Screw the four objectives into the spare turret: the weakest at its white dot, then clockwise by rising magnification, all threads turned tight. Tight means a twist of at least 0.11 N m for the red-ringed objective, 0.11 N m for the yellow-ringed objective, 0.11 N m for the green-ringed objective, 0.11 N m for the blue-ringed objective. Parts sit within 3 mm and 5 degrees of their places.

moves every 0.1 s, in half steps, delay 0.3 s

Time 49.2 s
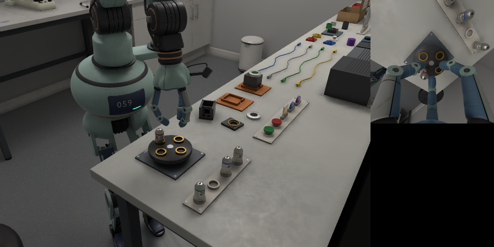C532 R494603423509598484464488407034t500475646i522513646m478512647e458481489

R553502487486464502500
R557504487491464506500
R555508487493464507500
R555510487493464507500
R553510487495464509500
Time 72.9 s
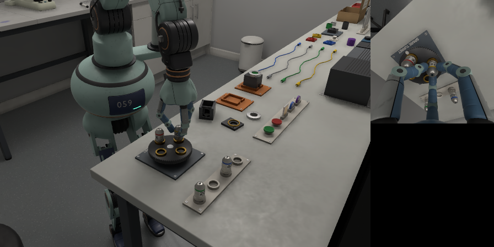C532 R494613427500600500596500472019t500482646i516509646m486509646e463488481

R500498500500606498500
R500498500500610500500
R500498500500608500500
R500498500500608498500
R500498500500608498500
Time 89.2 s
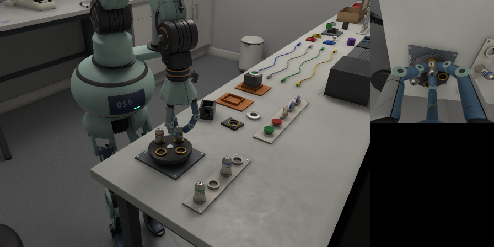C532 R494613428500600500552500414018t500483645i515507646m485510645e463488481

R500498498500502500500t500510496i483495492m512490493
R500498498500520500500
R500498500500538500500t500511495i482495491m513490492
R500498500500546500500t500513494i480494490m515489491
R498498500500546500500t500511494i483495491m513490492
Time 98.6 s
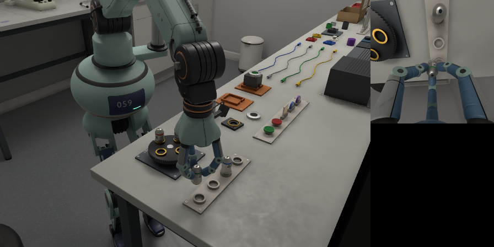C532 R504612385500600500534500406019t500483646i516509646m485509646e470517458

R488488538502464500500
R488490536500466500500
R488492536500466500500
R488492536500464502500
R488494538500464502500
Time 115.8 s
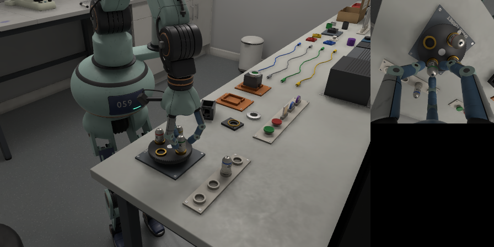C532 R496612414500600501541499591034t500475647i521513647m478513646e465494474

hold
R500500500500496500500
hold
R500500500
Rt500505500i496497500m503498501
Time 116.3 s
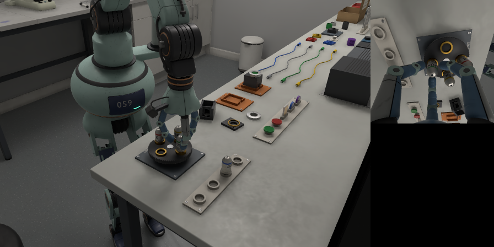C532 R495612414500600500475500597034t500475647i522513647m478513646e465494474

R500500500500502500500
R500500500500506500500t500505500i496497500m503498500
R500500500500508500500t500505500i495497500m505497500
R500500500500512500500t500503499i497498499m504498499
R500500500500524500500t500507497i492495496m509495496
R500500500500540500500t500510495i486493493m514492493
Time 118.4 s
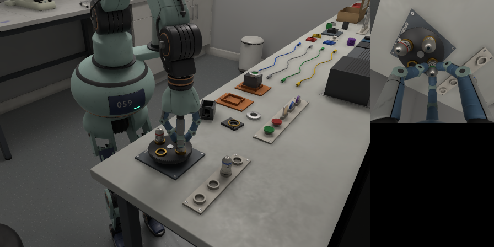C532 R496613415500600500581500441019t500483646i516508646m485510646e465494474

R500498498500608498500
R500498498500606500500
R498498498500606500500
R498498498500608500500
R498498498500608500500m511491493
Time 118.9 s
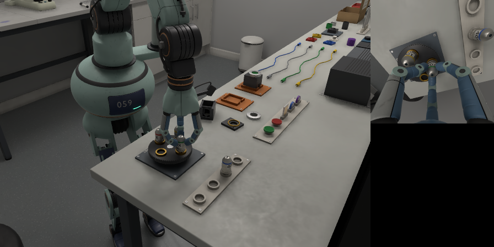C532 R496613415500600500495500400019t500482646i516508646m484509646e465494474

R498498500500610500500
R498498500500608500500
R498498500500606500500
R498498500498608500500
R498498500498608500500
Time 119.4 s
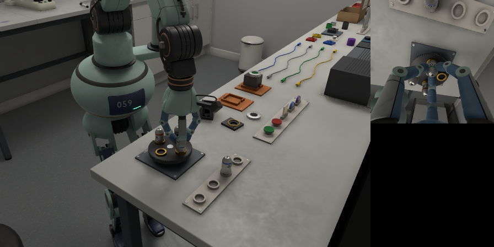C532 R496613414500600500413500451019t500482646i515508646m484509646e465494474

R500498500500606500500t500510495i486496494m513491493
R500498500500608500500
R500498500500600500500
R500498500500562500500
R500498500500524500500
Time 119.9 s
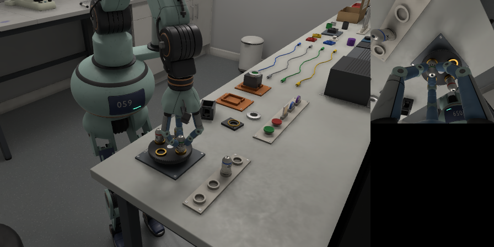C532 R496613414500600500412500547019t500483646i515508646m484509646e465494474

hold
hold
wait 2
R500496502
hold
hold
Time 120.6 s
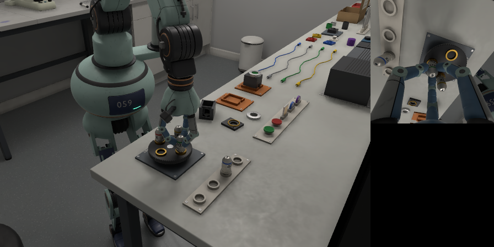C532 R496613414500600500436500577019t500483646i515509646m484509646e465494474

R500496502500498500500t500507497i490496495m510493494
R500496500500492500500t500502499i497499498m503498498
R500496500500474500500t500499500i501501500m499501500
R500496502500454500500t500497500i503502500m498502500
R500496502500426500500t500495500i504502500m496503500
R500500500500404500500t500493500i506503500m496503500
R500502500500396500500t500495500i505502500
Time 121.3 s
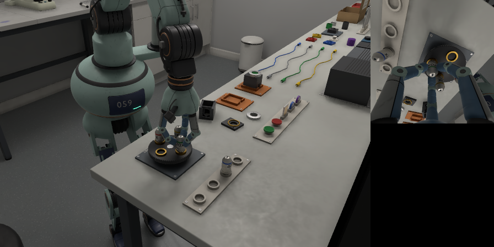C532 R496612414500600500426500567022t500481646i516510646m482509647e465494474

R500500500500394500500i503501500
R498500500500394500500
R498500500500392500500
R500500500500390500500
R500500500500394500500
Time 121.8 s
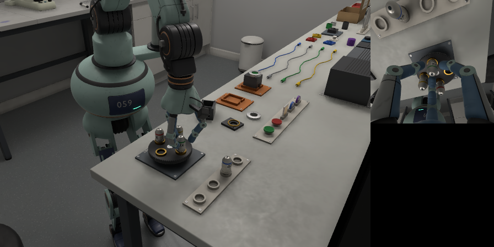C532 R496612414500600500401500484034t500475646i522512646m478512647e465494475

R500500500500394502500
R500500500500392502500
R502500500500390500500
R500500500500392500500
R500500500500392500500
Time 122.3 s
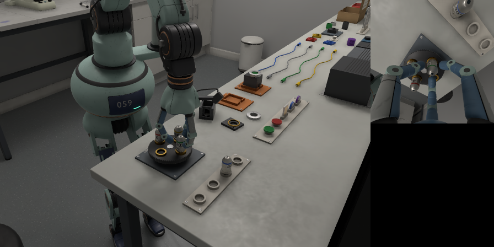C532 R495612414500600500461500408034t500475646i522512646m478512647e465494475

R500500500500392500500
R500500500500394500500
R500500500500394500500
R500500500500392502500
R500500500500394502500
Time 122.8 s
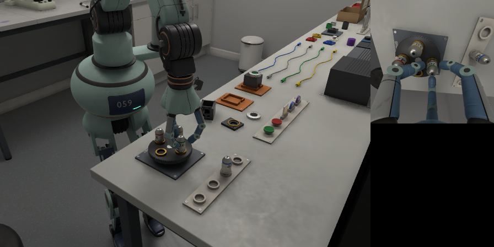C532 R496612415500600500557500418034t500475646i522512646m478512647e465494475

R500500500500392500500
R500500500500392500500
R500500500500394500500
R500500500500392500500
R500500500500392500500
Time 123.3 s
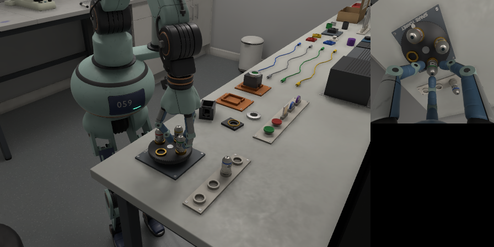C532 R496612414500600500600500504034t500475646i522512646m478512647e465494474

R500500500498392500500
R500500500498392500500
R500500500500392500500
R500500500500392502500
R500500500500400502500
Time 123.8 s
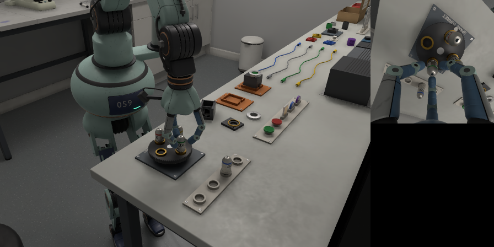C532 R496612414500600500550500587034t500475646i522512646m478512647e465494474

R500500500500436500500
hold
hold
hold
hold
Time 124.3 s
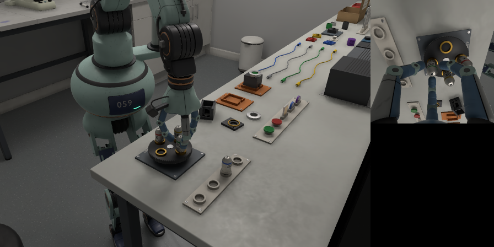C532 R496612414500600500474500597034t500475646i522512646m478512647e465494474

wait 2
R500502500
hold
R500500500
hold
Rt500504500i496498500m504498500
R500500500500502500500
R500500500500504500500m504498500
R500500500500508500500t500504500i496498500m504498500
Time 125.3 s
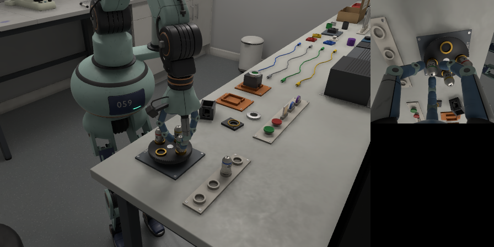C532 R495612414500600500475500597034t500475646i522512646m478512647e465494474

R500500500500512500500i496498500m504498500
R500500500500524500500t500504500
R500500500500540500500t500501500i498499499m503498499
R500500500500568500500t500504498i494496496m507495496
R500500500500594500500t500507496i489494494m511492493
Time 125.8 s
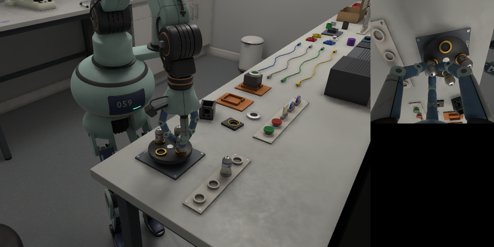C532 R496612414500600500480500598023t500480646i517510646m483510647e465494474

R500500500500606500500
R500500498500608500500t500508496i487495494m512492493
R500498498500608500500t500509496i486494493m514491492
R500498500500608500500t500510496i485494493m514490492
R500498500500606498500
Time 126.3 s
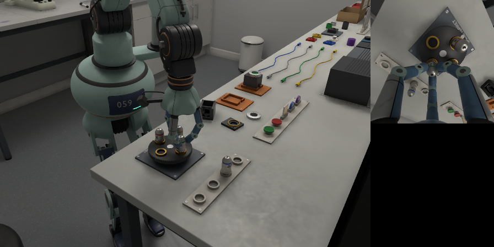C532 R496612415500600500546500589020t500482645i516508646m485510646e465494474

R500498498500608498500
R500498498500610500500
R500498498500610500500i485494492
R500498498500606500500
R500498498500608500500
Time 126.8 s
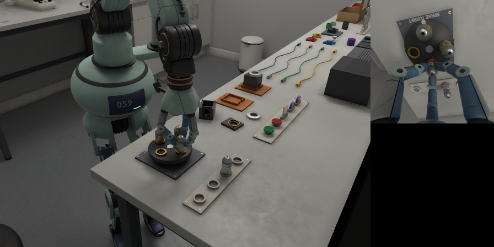C532 R496612415501600500600499509019t500482645i516508646m485510646e465494474

R500498498500608500500
R498498500500608500500
R498498500500608500500
R498498500500606500500
R498498500500608500500i485495492m513490492
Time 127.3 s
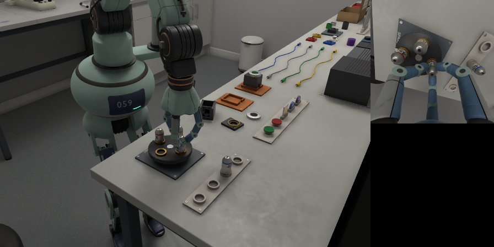C532 R496612414500600500561500421019t500482646i516508646m485509646e465494474

R498498500500608500500
R498498500498606500500
R498498500498608500500
R498498500500610498500
R498498500500610498500
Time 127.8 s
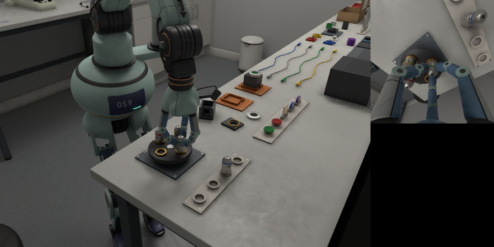C532 R496612414500600500466500406019t500482646i515508645m485509646e465494474

R500498500500606500500
R500498500500606500500t500510495i485496493
R500498500500608500500
R500498500500608500500
R500498500500608500500
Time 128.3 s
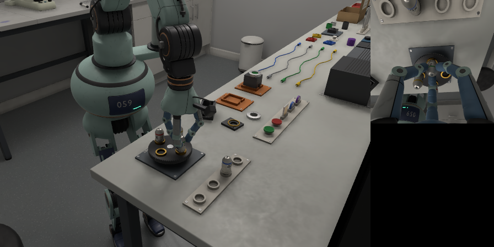C532 R496612414500600500402500478019t500482646i515508645m484509646e465494474

R500498500500600500500
R500498500500564500500
hold
hold
R500498500500500500500
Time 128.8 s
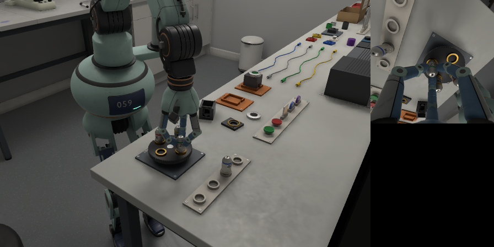C532 R495613414500600500428500569019t500483645i515509645m484509646e465494474

Rt500507497i489496495m511492494
R500498500500498500500t500502499i496499498m504497498
R500498500500492500500t500499500i501501500m499501500
R500498502500474500500t500497500i503502500m497502500
R500498502500452500500t500496500i504502500m497502500
R500500500500426500500
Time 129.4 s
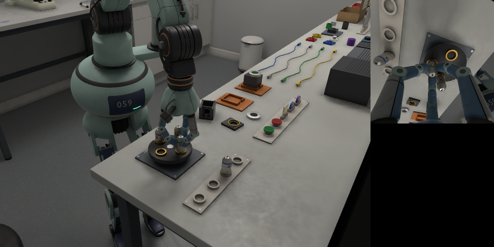C532 R495612414500600500435500576020t500482645i515509646m483509646e465494474

R500500500500406500500i503501500m497501500
R500500500500396500500t500498500i503501500m498501500
R500500500500394500500t500498501i502501501m498501500
R500500500500392500500t500497501i502501501
R500500500500394500500t500498501
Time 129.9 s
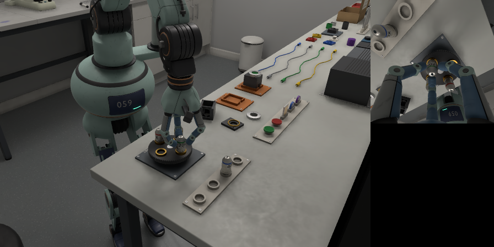C532 R496612414500600500403500523029t500478646i519512646m480511646e465494474

R500500500500392500500
R500500500500392500500
R500500500500392500500
R500500500500392500500
R498500500500390500500
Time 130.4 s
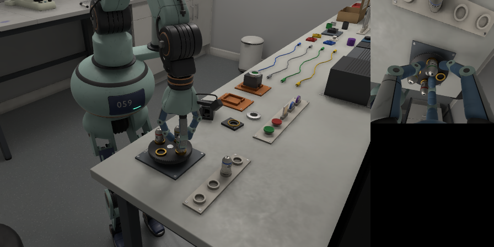C532 R496612414500600500428500430034t500475647i521512646m478512646e465494474

R498500500500392500500
R500500500498394500500
R502500500498392500500
R500500500500392502500
R500500500500394502500
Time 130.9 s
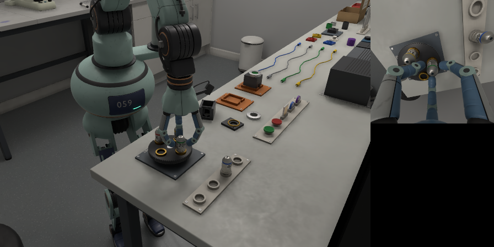C532 R495612414500600500520500402034t500475647i521512646m478512646e465494474

R500500500500392500500
R500500500500392500500
R500500500500392500500
R500500500500394502500
R500500500500394502500
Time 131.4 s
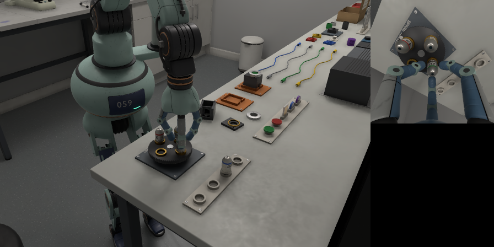C532 R495612414500600500594500465034t500475647i521512646m478512646e465494475

R500500500500392500500
R500500500500394500500
R500500500500394500500i501500500
R500500500500392500500
R500500500500394500500
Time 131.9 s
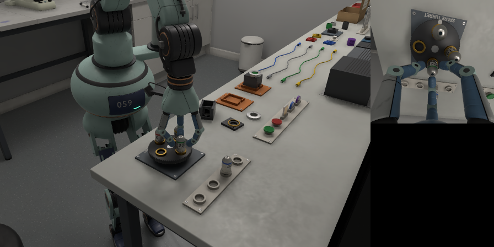C532 R495612414500600500580500559033t500475647i521513646m478512646e465494474

R500500500498390500500
R500500500498398500500
R500500500500438500500
R500500500500478500500
hold
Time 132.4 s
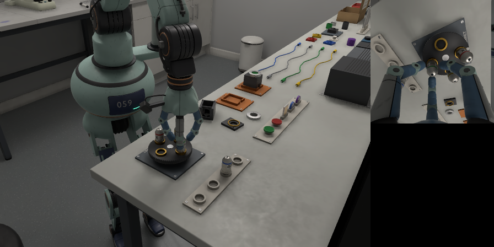C532 R495612414500600500493500600034t500475647i522513647m478512646e465494474

hold
R500500500500504500500t500505500i496498500m504498500
R500500500500506500500
R500500500500508500500t500505500i496498500
R500500500500512500500t500505500i496498500m504498500
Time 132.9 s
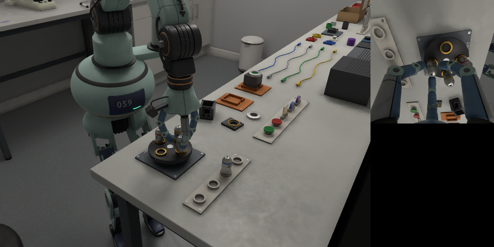C532 R495612414500600500475500597034t500475647i522513647m478512646e465494474

R500500500500524500500t500504500i496498500m504498500
R500500500500540500500t500501500i499500500m501500500
R500500500500568500500t500505497i493496496m507496496
R500500500500594500500t500510495i488493493m512492493
R500500500500606500500t500511495i487493493m513491493
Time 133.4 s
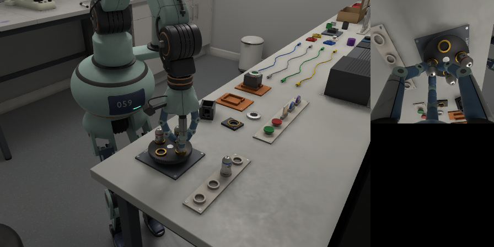C532 R495612414500600500490500600022t500481647i517510647m483510647e465494474

R500498500500606500500t500512494i485492492m514490491
R500498500500608498500t500514493i482491490m517488490
R500498500500608498500t500515492i482490489m517487489
R500498500500608500500
R500498498500606500500i482490489
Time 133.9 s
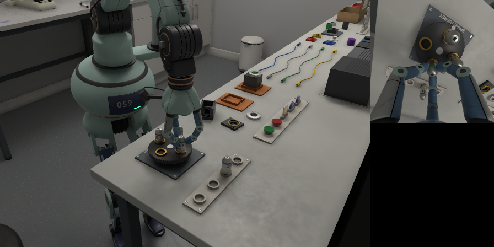C532 R495612414500600500571500570019t500483646i515509645m485510646e465494474

R500498498500608498500
R500498498500610498500i481490489m518487489
R500498498500610500500
R500498498500606500500
R500498498500610498500
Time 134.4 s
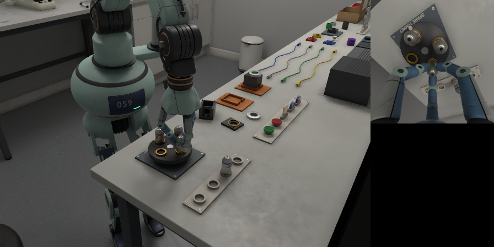C532 R495612415500600500597500476019t500483646i515508645m485510645e465494474

R500498498500608498500
R500498498500608500500i481491489m516487489
R500498498500600500500
R498498500500562500500
R498498500500522500500
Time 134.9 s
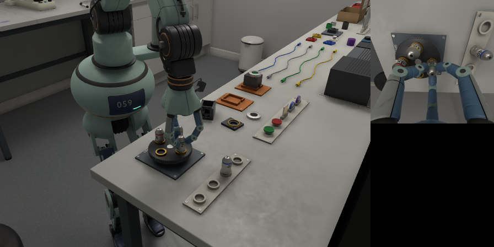C532 R496613414500600500532500405019t500483646i516508645m485509645e465494474

hold
hold
R498498500500520500500
R498498500500540500500
R498498500500548500500
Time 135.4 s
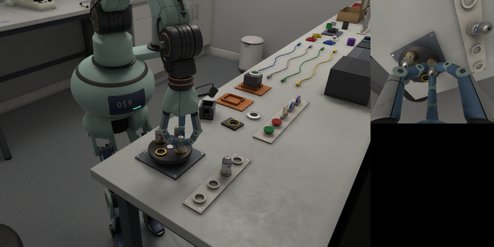C532 R496613414500600500494500400019t500483646i515508645m485509645e465494474

R498498500498548500500t500516492m517486489
R498498500498548500500
R498498500500548500500
R498498500500548498500
R498498500500548498500
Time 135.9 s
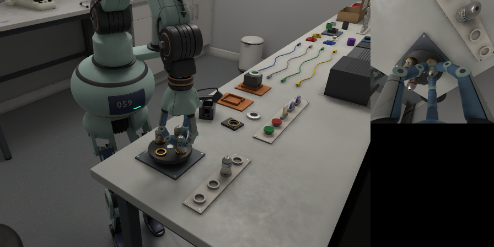C532 R496613414500600500458500409019t500483646i515508645m485509646e465494474

R500498500500548500500
R500498500500548500500i481493490m516486489
R500498500500548500500
R500498498500548500500i480494490m514484489
R500498498500548500500
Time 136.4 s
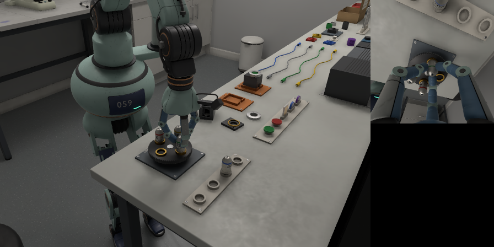C532 R496613414500600500423500436018t500483646i516507645m486510645e465494474

R500498500500548500500i480496490m513483489
R500498500500536500500
R498498500500522500500
R498498500500518500500i479498490m512481489
R500500500500494500500
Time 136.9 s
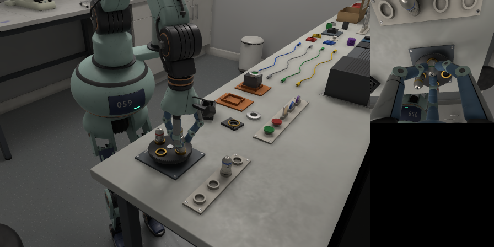C532 R496613414500600500403500474018t500483646i516505645m486511645e465494474

Ri478500490m511479489
hold
hold
Rt501515492i478501490m511479489
Rt500509496i488498495m507489494
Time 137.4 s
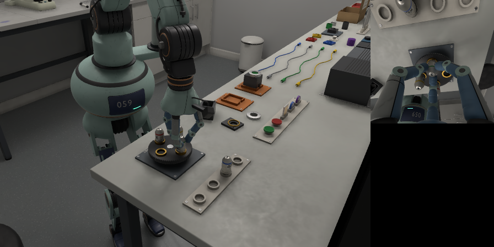C532 R496613414500600500403500476019t500482646i516505645m486511645e465494474

Rt500501500i499500500m501499500
Rt500498500i502501500m499501500
Rt500496500i503502500m497502500
R500500500t500496500i503503500m496501500
hold
Rt500497500i502502500
Ri501503500m497500500
Rt500498500i501504500
Ri501503501m497500501
R500498500i501502501
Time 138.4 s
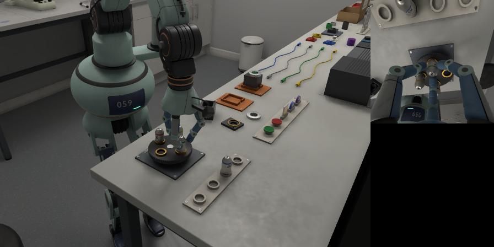C532 R496612414500600500403500477029t500477646i521508646m482513646e465494474

R500494500
R502484500500496500500t500499500i500501500
R504468497500488500500
R510462496498480500500
R515466493491472497500
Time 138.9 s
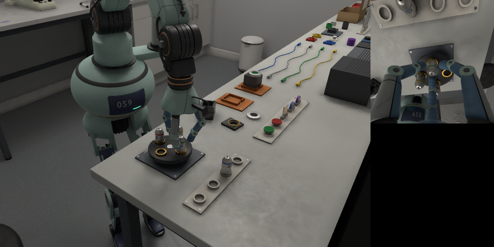C532 R496612414500600500403500477034t500475646i522512647m478513647e465494474

R521472492487468494500
R521480492483472493500
R521486492476474490500
R521492492474476488500
R525494492474476490500
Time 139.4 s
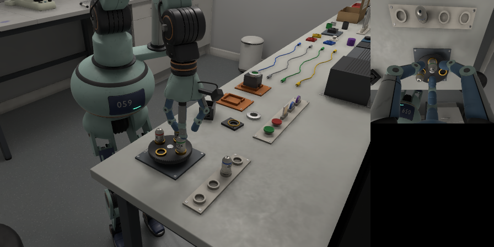C532 R499604413502600495409500458034t500475646i522512646m478513647e463490479

R529498489476476492500
R532502487479472495500
R538506484484468501500
R543510481489466506500
R541512481493466509500
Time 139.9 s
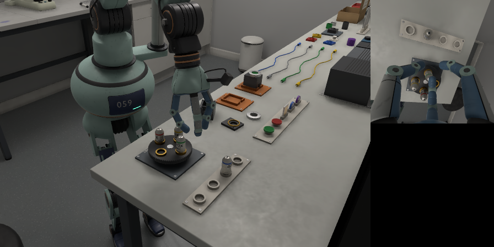C532 R506601410515596475422495438034t500475646i522512646m478513647e462486484

R539514481500468512500
R534514484509470515500
R528514485515474518500
R524514486517476517500
R522516488519476517500
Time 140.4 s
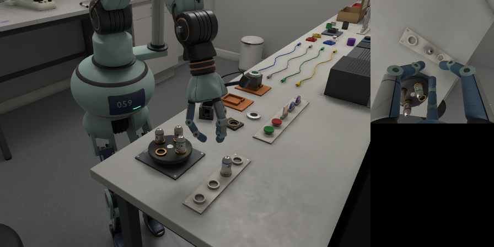C532 R516604405517594472445486418034t500475646i522512646m478513647e468491480

R519516491519476517500
R515516491519474517500
R511516494516470513500
R507514495510474509500
R502508498505486503500
